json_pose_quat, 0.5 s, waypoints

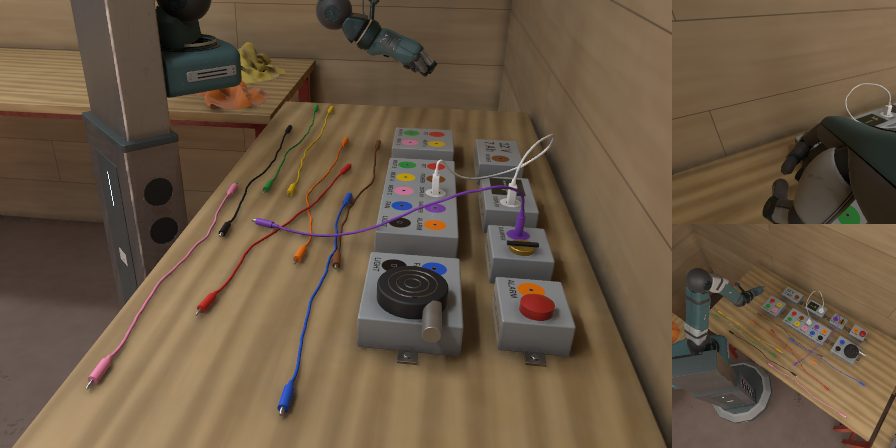R 463 -317 156, 73 4 -68, 6 -100 0, 2, tips 18 34 105, 19 59 106, 6 43 73. Base. Camera -498 -1288 481, 53 71 -46, 80 -60 0
{"arm": {"position": [0.463, -0.317, 0.156], "rotation": [0.012, -0.917, -0.030, -0.398], "gripper": 0.002, "thumb": [0.018, 0.034, 0.105], "index": [0.019, 0.059, 0.106], "middle": [0.006, 0.043, 0.073]}, "base": [0.000, 0.000, 0.000]}

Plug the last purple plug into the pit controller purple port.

{"arm": {"position": [0.295, -0.431, 0.114], "rotation": [-0.065, -0.912, 0.149, -0.377], "gripper": 0.008, "thumb": [0.018, 0.030, 0.106], "index": [0.017, 0.063, 0.108], "middle": [0.006, 0.044, 0.075]}, "base": [0.000, 0.000, 0.001]}
